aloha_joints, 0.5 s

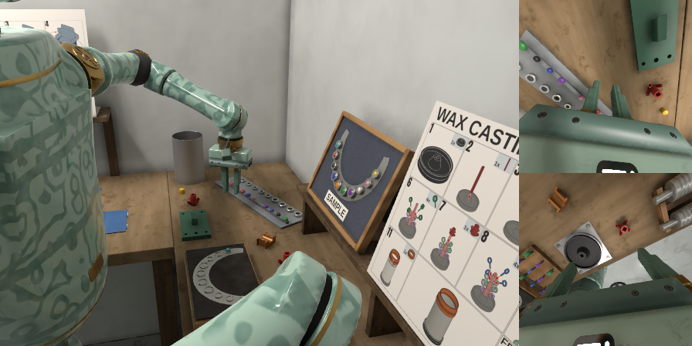R joints 61 59 -58 103 112 -116 81, 456 -342 962, 0 0 -100, -8 -100 0, 110. L joints 50 85 -68 107 103 -81 -61, 356 467 893, -1 -1 -100, -95 30 0, 21. Torso joints 366. Base. Camera 417 -593 1394, 1 92 -39, 100 -1 1
[0.869, 1.480, -1.191, 1.868, 1.791, -1.412, -1.066, 0.19, 1.060, 1.036, -1.013, 1.800, 1.963, -2.030, 1.420, 1.00, 0.366, 0.000, 0.000, 0.000]

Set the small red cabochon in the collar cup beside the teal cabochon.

[0.827, 1.505, -1.171, 1.489, 1.933, -1.334, -1.372, 0.19, 1.061, 1.035, -1.014, 1.799, 1.963, -2.031, 1.421, 1.00, 0.366, 0.000, 0.000, 0.000]
